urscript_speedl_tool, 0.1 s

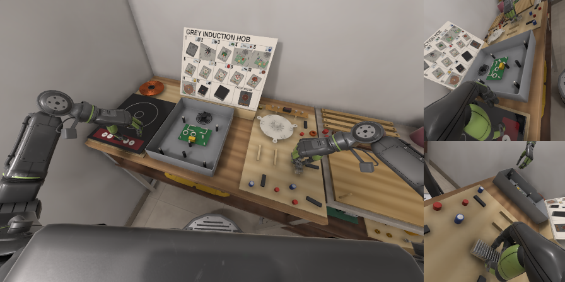R 355 524 263, 1 100 0, -98 1 20, 10, tips 16 28 124, 16 63 125, 6 44 71, -10 40 63, -21 39 56. L -317 445 340, 2 100 4, -90 3 -43, 37, tips 15 -21 124, 23 -73 125, 7 -72 125, -10 -40 66, -22 -39 60. Base. Head 3 55. Camera 555, 0 82 58, 100 0 0

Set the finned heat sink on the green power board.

speedl(in_tool([-0.012, 0.036, -0.145, -0.04, 0.02, 0.26]), a=5) # right
rq_move(255) # right
set_thumb([0.000, 0.000, 0.000]) # right
set_index([0.000, 0.000, 0.000]) # right
set_middle([0.000, 0.000, -0.016]) # right
set_ring([0.001, -0.001, -0.013]) # right
set_little([0.000, 0.000, 0.000]) # right
speedl(in_tool([0.000, 0.000, 0.000, 0.00, 0.00, 0.00]), a=5) # left
rq_move(157) # left
set_thumb([0.000, 0.000, 0.000]) # left
set_index([0.000, 0.000, 0.000]) # left
set_middle([0.000, 0.000, 0.000]) # left
set_ring([0.000, 0.000, 0.000]) # left
set_little([0.000, 0.000, 0.000]) # left
set_base([0.000, 0.000, 0.00])
set_head([0.00, 0.00])
